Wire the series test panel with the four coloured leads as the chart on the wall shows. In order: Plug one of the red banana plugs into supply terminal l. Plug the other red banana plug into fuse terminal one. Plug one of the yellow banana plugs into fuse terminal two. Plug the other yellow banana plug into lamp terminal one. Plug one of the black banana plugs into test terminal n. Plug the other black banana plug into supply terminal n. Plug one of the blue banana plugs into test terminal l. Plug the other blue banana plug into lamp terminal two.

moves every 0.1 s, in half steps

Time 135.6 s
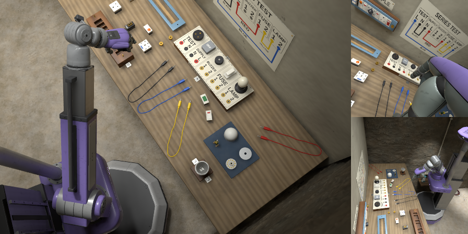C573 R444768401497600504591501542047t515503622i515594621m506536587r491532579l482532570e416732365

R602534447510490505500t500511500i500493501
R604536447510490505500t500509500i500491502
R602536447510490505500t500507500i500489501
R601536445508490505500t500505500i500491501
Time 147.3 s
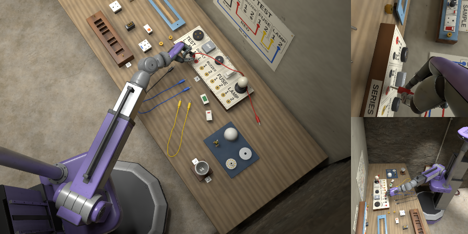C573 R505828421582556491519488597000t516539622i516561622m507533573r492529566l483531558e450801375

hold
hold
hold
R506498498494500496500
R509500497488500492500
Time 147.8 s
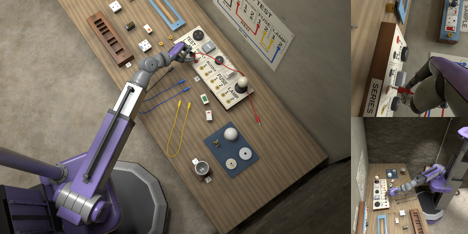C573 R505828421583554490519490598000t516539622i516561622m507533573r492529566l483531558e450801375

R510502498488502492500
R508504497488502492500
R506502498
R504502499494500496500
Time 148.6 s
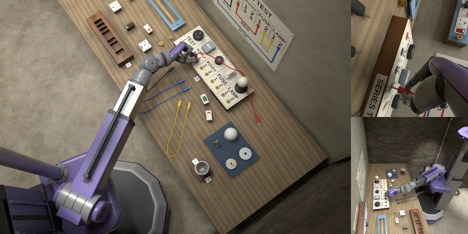C573 R507830421586548485519497598000t516539622i516561622m507533573r492529566l483531558e450804378

R499506498
hold
hold
hold
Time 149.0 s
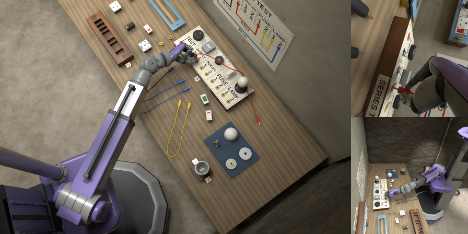C573 R507831421586548485519497598000t516539622i516561622m507533573r492529566l483531558e450805378

hold
R501500497
R501504497t501512495i502490497
R501508497t501514495i502487497m500500499r500500498
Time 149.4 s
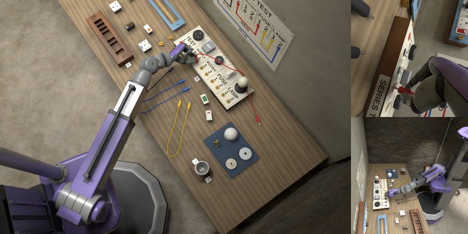C573 R507832421586548485519497598000t516540622i516562622m507533573r492529566l483531558e451805378

R501508497m500500498l501500500
R504508499t502516493i503483495
R504510499t504519492i504480494m500500498r500500498
Rt505522489i504478492r500500498
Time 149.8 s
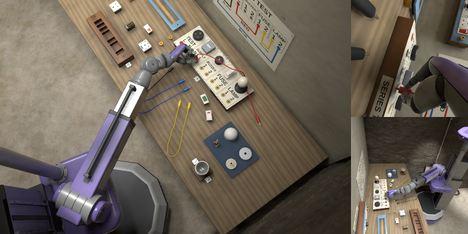C573 R507833421586548485519497598000t515540622i517561622m507533571r492529565l483531558e451807378

Rt505524488i504475491
Rt506527486i502473489l501500500
Rt507528485i503472488
hold
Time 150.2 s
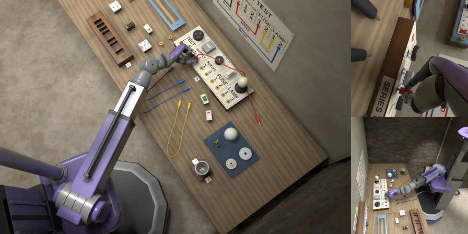C573 R507833421586548485519497598000t513541622i516560622m507533571r492529564l483531557e451807378

R501498497
hold
hold
Rt507524488i504477492
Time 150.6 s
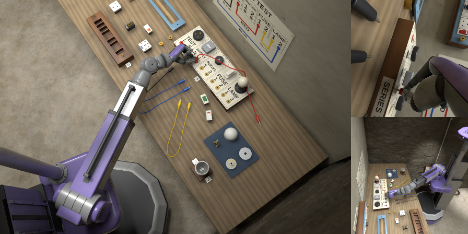C573 R507833421586548485519497598000t516545620i517555621m507533571r492529564l483531557e450807378

Rt502520490i503482493
Rt502521489i503481492m500500501l500500502
Rt502520490i503482492m500500502r499500500
Rt500508495i500491496m500500506r499500503
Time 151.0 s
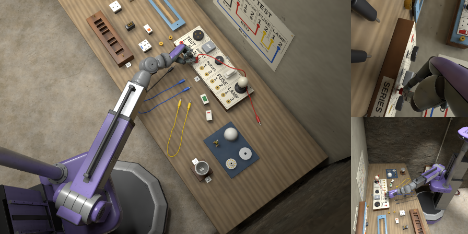C573 R507833421586549485519497598000t516545620i518555621m507533571r492529565l482531558e450807378

Rt499492500i498504501m500501511r499501506l500501509
R506498498t499484501i498511502m499503514r499502512l500502512
Rt499485502i498511502
Rt499490502i498512502m500502507l500501506
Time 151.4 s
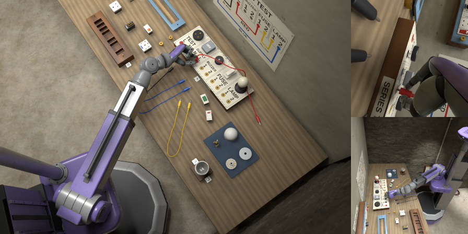C573 R507833421586548485519497598000t515533621i516562622m506535584r491531576l482532568e450807378

Rt500497501r500501502l500501502
Ri500501500l500500502
R501498497501500504500i500498500
R506494498501500515500
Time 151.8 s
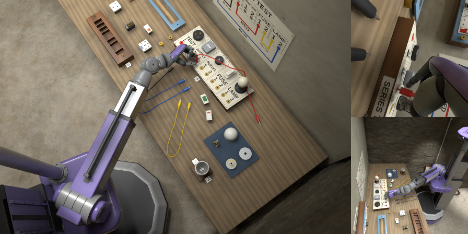C573 R508834421585550485519497598006t515530622i516566623m507536587r491532578l481532571e451807378

R509490497501500525500
R510490498500500530500t500501500i500499500
R508492499502498527500i500499500
R504492499
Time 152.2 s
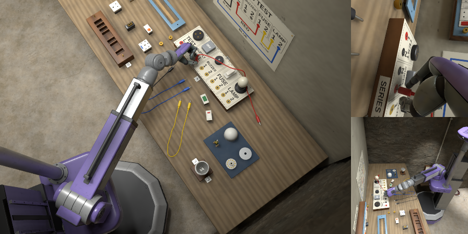C573 R509833421575565486519500598004t515531622i516565623m507536587r491532578l481532571e457800378

R501496497500500506500
hold
hold
Rt500501500i500499500
Rt500504500i500496499
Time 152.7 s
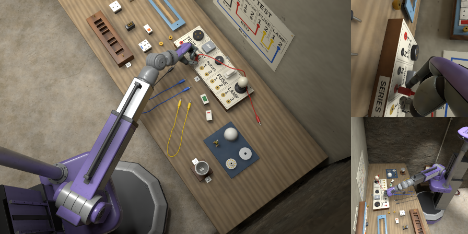C573 R509833421574566485519500598004t515531622i516564622m507536587r491532578l481532571e458798378

Rt500505500i500495499
Rt500505500
Rt500504500i500502500
Rt500502499i499504501
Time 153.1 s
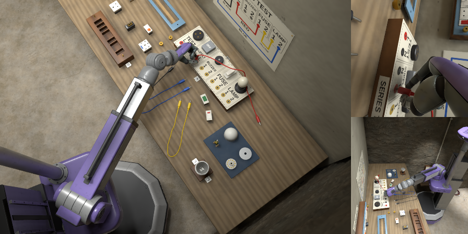C573 R509833421574566485519500598000t515536622i516562622m507536587r491532578l481532571e458798378

Rt502515494i502490498m500499497r500499497l501500498
Rt504526487i504475492m500498496r500499496l502499496
Rt505531483i506468487m500498496
Rt504529483m500498496r500499496l502500496
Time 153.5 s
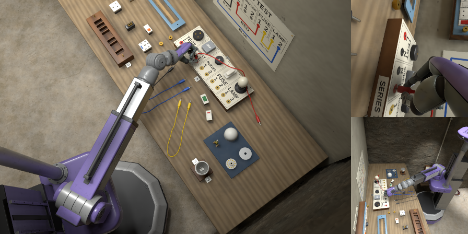C573 R509832421574566486519500598000t516540621i520561622m507535584r491531576l482531567e458798378

Rt504532482i502466484m500498496r500499496l502500496
R500502496t505533482m500498496r500499496
R500506494i506467485m500498496r500499496l501499496
R500512494t506533481m500498496r500499496l500499496
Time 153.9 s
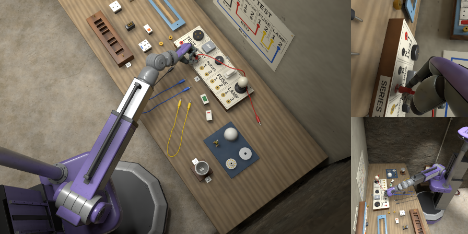C573 R509833421574565486519500598000t515540621i516561622m506534582r492530572l484531562e458799378

R500516496
R500514496m500499496r500499496l500500497
Rr500499496
hold
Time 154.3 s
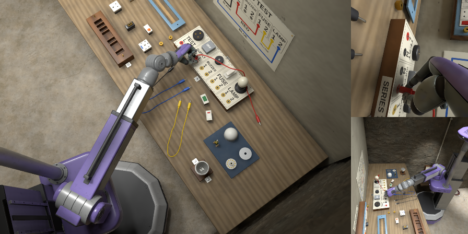C573 R509834421574565486519499598000t514540621i516561622m506534581r492529568l483530558e457800377

R503510497m501499496r500500496l501501499
hold
Rt508532482m501499496
R502514495m500499496r500500497
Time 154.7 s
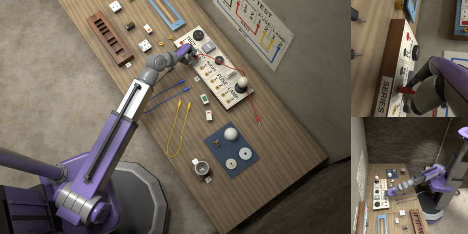C573 R509834421574565486519499598000t513540621i516561622m507534578r492529565l483531557e458800377

R500516496
R500518496m500499496
R500514496m500499496
hold
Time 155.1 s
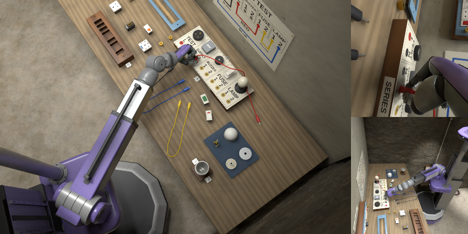C573 R508835421575565486519499598000t513541621i516562622m507533573r492528565l483531557e457801377

R503512497t509531482m500499496
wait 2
R501500497t506520491i504479493r500500499
R499492498t501504499i501496499m500500501r500500499l500500501
R499492498t499500500i499500500r499500500l500500499
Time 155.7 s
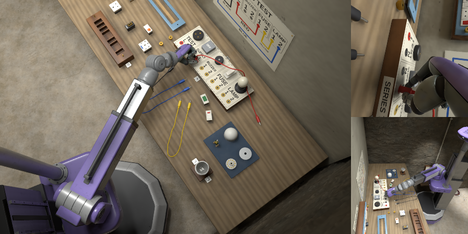C573 R509835421574565486519500598000t514541621i517562622m507532570r492528565l483531557e457800377

R497494499t498500499i499501500r499500500l501500500
R489494500t499500499i499500500r500500499l501500500
R477488500t499500499i499500500r501500500l500500501
R464468496500502500500t500497499i499503500
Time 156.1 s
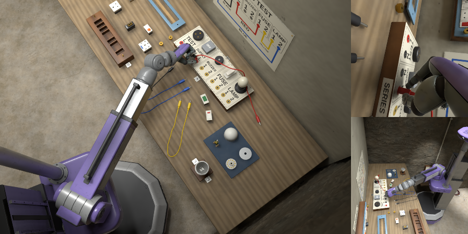C573 R506834421574566486519500598000t513539621i516564622m507532571r492528565l483531556e456799378

R460446485500506500500t500495500m500501503r500500502l500500502
R474432458501514502500t501493501i500502500m500500506r499500505l500500506
R497432433501520504500t502494501i500499500m500502510r499502509l500500510
R528446413501526504500m500502507l499500506
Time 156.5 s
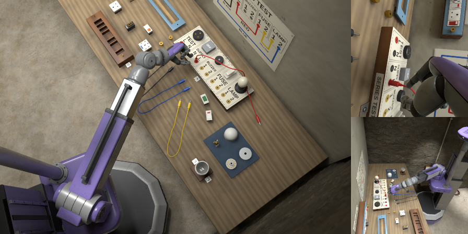C573 R501824416573566481525500597001t513534621i515566623m507533575r492528569l483531560e450789373

R552464404500528504500t501498501m499502506r500502505l500500506
R566480403500528504500m499502506r500501503l500500504
R573488405500528504500m499502506r500501503l500502506
R576490406501530502500
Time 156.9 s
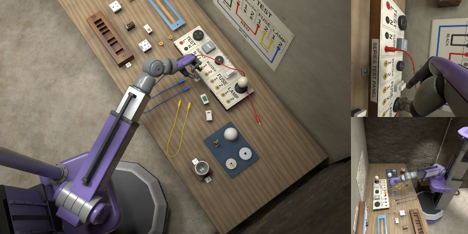C573 R512817395565569468544500590004t515531622i515565623m506536585r492531577l483531568e458784363

R579492407501530502500m500501502l500501502
R584494409501530502500l500500501
R588496414501528504500l500500501
R592496421501528504500
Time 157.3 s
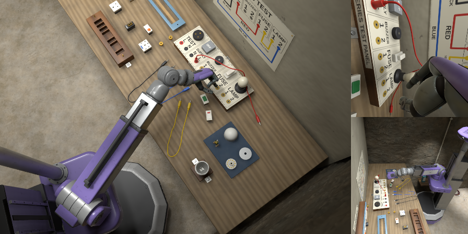C573 R528816377556571457561501579005t515531622i515565623m506536587r492531578l482532570e471783355

R599498427501528502500
R607500437501530502500
R610502446503528501500
R614504456503528501500
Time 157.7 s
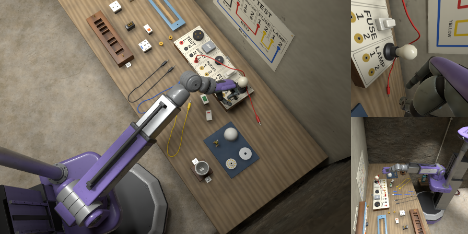C573 R548816364545573448575501566005t515531622i515565623m506536587r492531578l482532570e489782352

R614508462503528501500
R610518468503526501500
R600532471503524501500
R575552479503522501500
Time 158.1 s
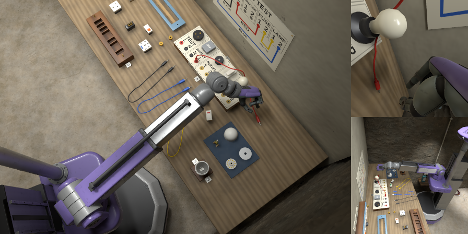C573 R567819358535574443585502553005t515531622i515565623m506536587r492531578l482532570e511784354

R548564486503520501500
R524568491502514499500
R509558495502508499500
R501544497
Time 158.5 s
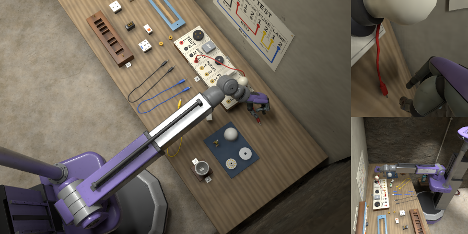C573 R576833356526575440591502542005t515531622i515565623m506536587r492531578l482532570e519794356

R499532498
R499518498
hold
hold
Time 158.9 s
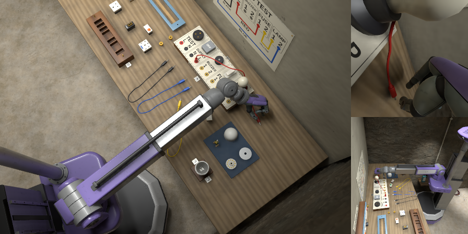C573 R576837356526575440591501542005t515531622i515565623m506536587r492531578l482532570e519798356

hold
hold
hold
R497496499
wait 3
R499510496500502500500
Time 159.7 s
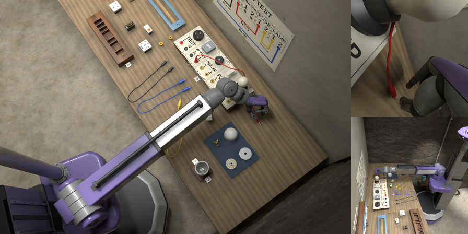C573 R576837356526575440591501542005t515531622i515565623m506536587r492531578l482532570e519798356

R500522496
R500530496500502500500
R500528496
R499522496
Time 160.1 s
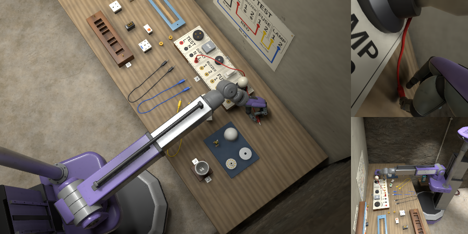C573 R576843355526575439591502541005t515531622i515565623m506536587r492531578l482532570e519803356

R499516496
R499510496
R499504498
R499500498
hold
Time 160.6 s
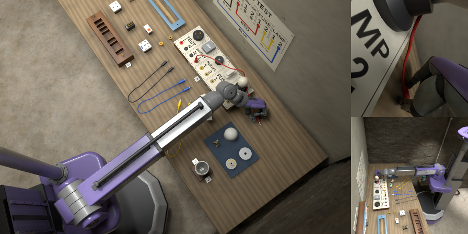C573 R576845355526575439591502541005t514531622i515565623m506536587r492531578l482532570e519805356

Rt501500500
Rt502500500
hold
Rt501504500i500497500
Rt501505500i501495499
hold
Rt501505500i500496500
Rt501500500i499505501
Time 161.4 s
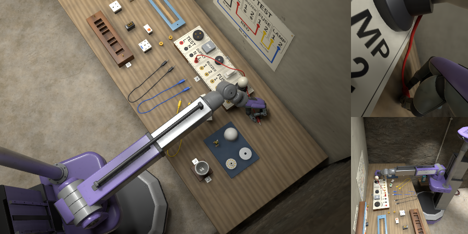C573 R576845355525575439591502541000t514534622i516561622m506536587r492531578l482532570e519805356

Rt502505498i500502500m500499499
Rt503510496i501496499m500498496r500499496l501500497
Rt503517494i502486497l502499496
Rt502512497i502489498m501498496r500499496
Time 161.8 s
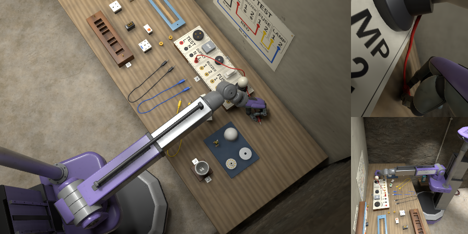C573 R576845355526575439591502541000t515539621i516563622m506535584r492531576l482532568e519805356

Rt501506499i501493499m501498496r500499496l502499496
Rt501504499i501496499m501498496r500499496l501499496
Rt501507498i500495499m500498496r500499496
Rt502509497i501493499m500499496r500499496l501500497
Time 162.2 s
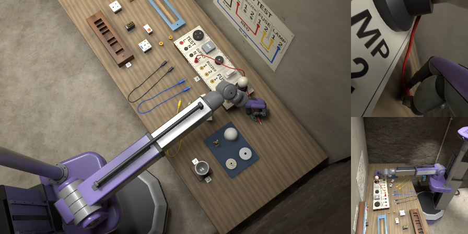C573 R576845355526575439591502541000t514538622i516562622m507534581r492530572l483530563e519805356

Rt502510496i501492498m500499496r500499496l501500497
Rt502506498i501497499m500499496r500499496
R499496498t502508498i501494499m500499496r500500496l500501499
R503484501t502507498m500499496
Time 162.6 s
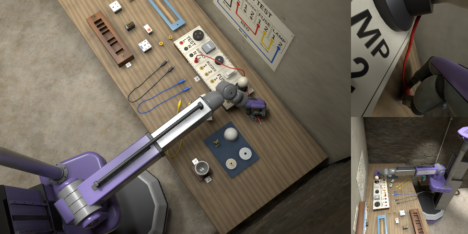C573 R576845355526575439591502541000t515538621i516563622m507533577r492529568l484530559e519805356

R505466507t501506498i500494499r500500497l500501500
R507442512m500500497r500500497
R508424516
R510406522500502500500
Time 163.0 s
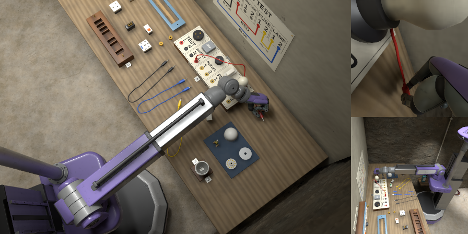C573 R577836358525575440591502541000t515538622i516562622m507532573r492529566l483531559e520797358

R510394528503502501500
R508390533510504505500
R506392534520508508500
R503400537528510511500
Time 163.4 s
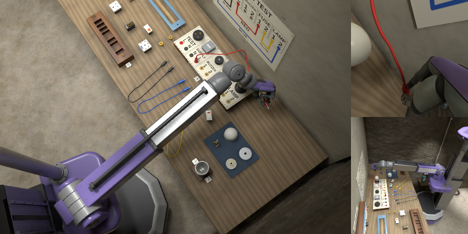C573 R579815365521580444593502538000t515538622i516562622m507533573r492529566l483531559e524777364

R498410541532512512500
R491418546536514512500
R486426550536514512500t501507497
R479434553538514510500
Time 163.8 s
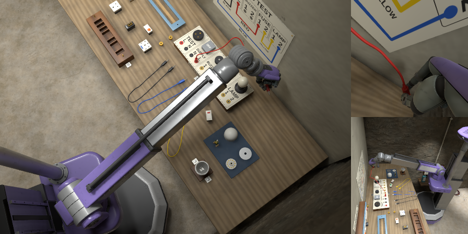C573 R577799375510592463595502530000t515538622i516562622m507533573r492529566l483531559e528758366

R470440556538514510500
R459448558538512510500
R456456561537512508500t501508498i501494499
R453472564538514505500t501509497i501492499m500500499r499501498l501500500
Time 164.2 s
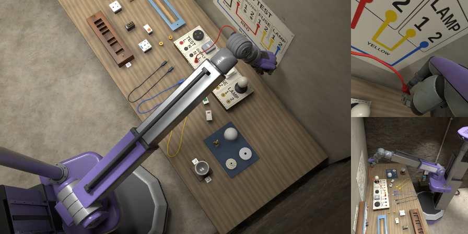C573 R570789388502599487598501521000t514538621i516562622m507533573r492529566l483531559e525747369

R452484567538514505500t501508498i501494499m500500498r499500497
R444500561538514505500t501508497m500500499
R435512554538512505500t501507497i500496499r500500498
R429522545540512504500t502508497i501495499
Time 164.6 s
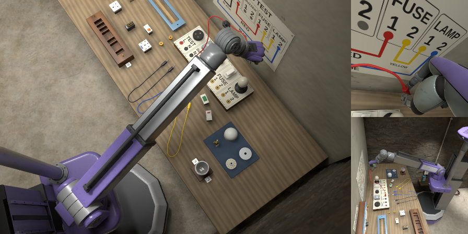C573 R561789401499600509599500513000t514538622i516562622m507533572r492529565l483531558e515748372

R427526540539514503500t502507497m500500501
R429534516539514503500i501495499r500501499l500500502
R432544489539514501500
R440548458539512501500t501507498i501493499
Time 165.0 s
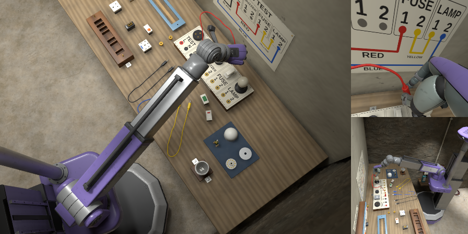C573 R545796407500592539600499502000t515539621i516563622m507533573r492529565l483531558e501759366

R444548442538512499500t501506498i501494499l501500501
R447548432538514499500i501493499
R445552433538514499500t501509497i500492498m500500499l501500500
R450554433535514498500t502510496i501490498r499500498l501500499
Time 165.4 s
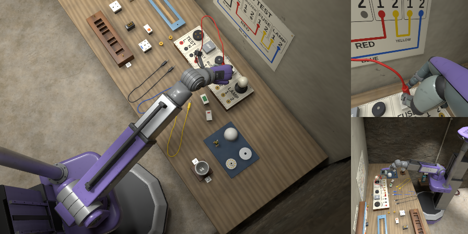C573 R534806396506579561600499492000t514539621i516562622m507533573r492530565l483531559e486775348

R454558438533512496500t502512495i501489497m500500498r499499498
R462562448526510497500t502513495i502487497
R468564459518508498500t502515494i502485496
R480560473510504498500m500500499r500500498
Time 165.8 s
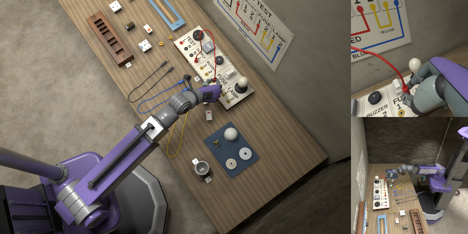C573 R527818387513566574599498485000t514539621i516561622m507533571r492529564l483531557e474792334

R490554485504502500500t503516494
R497542492i502485496
R499530496t503514495i502487497
R499516498t502509497i501492498m500500499l501500500
